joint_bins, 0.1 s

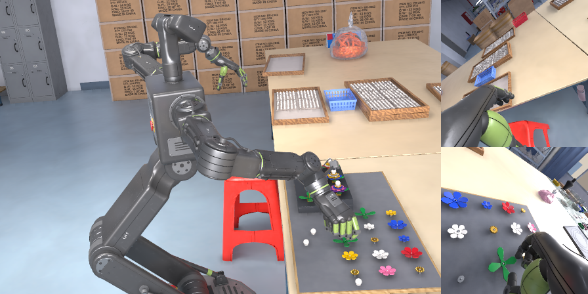R joints 95 92 -117 113 -138 71 -83, 373 -532 37, 0 0 -100, 48 -87 0, 14, tips 17 26 106, 17 67 108, 6 43 75, -10 40 66, -21 39 60. L joints 60 121 -49 124 104 -56 11, 313 455 254, 0 0 -100, -100 0 0, 96, tips 15 12 123, 21 -106 124, 4 -106 125, -13 -107 122, -28 -104 102. Torso joints 348. Base. Camera -153 -1725 815, 17 92 -35, 97 -21 -9

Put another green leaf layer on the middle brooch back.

128 128 128 128 128 128 128 39 128 128 128 128 128 128 128 128 128 128 128 128 128 128 128 128 128 128 128 128 128 128 255 128 128 128 128 128 128 128 128 128 128 128 128 128 128 128 128 128 128 128
